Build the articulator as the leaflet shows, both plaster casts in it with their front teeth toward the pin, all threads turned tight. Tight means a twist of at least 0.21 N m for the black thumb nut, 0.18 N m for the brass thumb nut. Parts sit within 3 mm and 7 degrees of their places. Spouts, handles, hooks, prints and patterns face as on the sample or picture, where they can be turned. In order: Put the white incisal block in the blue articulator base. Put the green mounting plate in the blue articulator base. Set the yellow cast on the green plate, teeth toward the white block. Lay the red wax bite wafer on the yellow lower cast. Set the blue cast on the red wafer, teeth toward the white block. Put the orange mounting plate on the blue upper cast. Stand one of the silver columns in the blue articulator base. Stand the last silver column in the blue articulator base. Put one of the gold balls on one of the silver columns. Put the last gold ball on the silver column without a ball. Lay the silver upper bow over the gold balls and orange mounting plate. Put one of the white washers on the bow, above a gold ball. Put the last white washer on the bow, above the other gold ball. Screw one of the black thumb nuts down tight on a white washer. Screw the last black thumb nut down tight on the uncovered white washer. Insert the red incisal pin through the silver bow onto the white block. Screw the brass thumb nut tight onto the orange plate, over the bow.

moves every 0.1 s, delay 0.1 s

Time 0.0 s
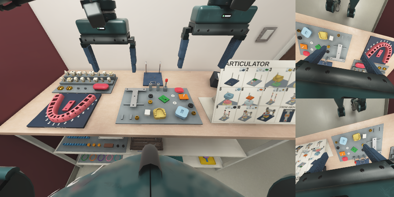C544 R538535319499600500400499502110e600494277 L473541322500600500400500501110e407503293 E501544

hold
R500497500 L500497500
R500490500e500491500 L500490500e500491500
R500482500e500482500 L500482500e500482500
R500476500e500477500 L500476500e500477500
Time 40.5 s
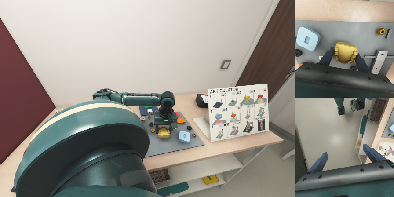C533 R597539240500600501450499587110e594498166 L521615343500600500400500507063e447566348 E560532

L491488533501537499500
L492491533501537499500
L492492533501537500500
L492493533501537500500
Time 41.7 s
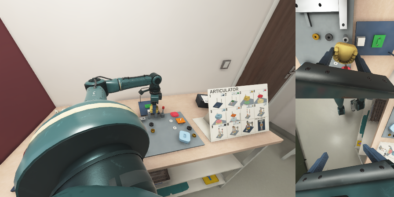C533 R597539240500600501450499587110e594498166 L509608384500600499511501599063e442552349 E560532

L490502533501537500500
L490503533500538500500
L490504532501538500500
L491506532501538500500
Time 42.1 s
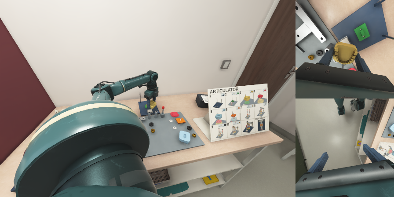C533 R597539240500600501450499587110e594498166 L505609397500600499560501580063e447559350 E560532

L491508533501537501500
L491512533501537501500
L491517531501535500500
L494520522501525500500
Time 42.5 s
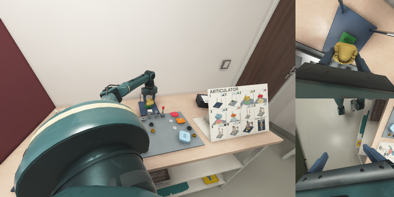C533 R597539240500600501450499587110e594498166 L501613411499600499592501538063e455563351 E560532

L497521513501515500500
L499515506
L499507502501502500500
L500502500
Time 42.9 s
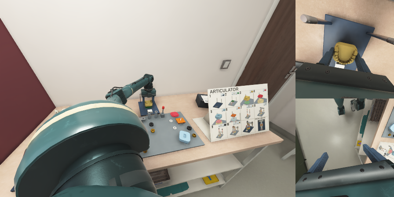C533 R597539240500600501450499587110e594498166 L500620416499600500598501520063e461566352 E560532

hold
hold
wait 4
L499501499
L499503499
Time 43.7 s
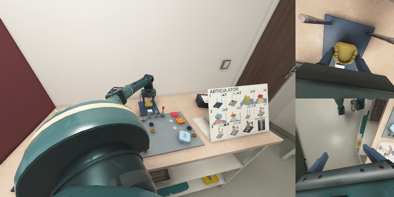C533 R597539240500600501450499587110e594498166 L500621416499600500598501520063e461566352 E560532

L499504499
L500504500
L500504500
L500505500
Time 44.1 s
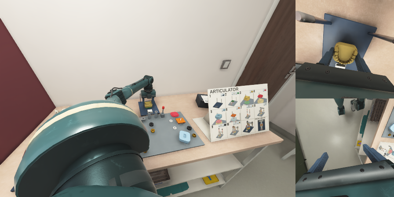C533 R597539240500600501450499587110e594498166 L500622416499600500598501520063e460567352 E560532

L500504500
hold
L500500500
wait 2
L500500500500500500512
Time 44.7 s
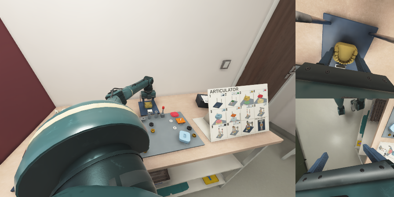C533 R597539240500600501450499587110e594498166 L500624416499600500598501520063e461568352 E560532

hold
hold
hold
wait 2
L500494500
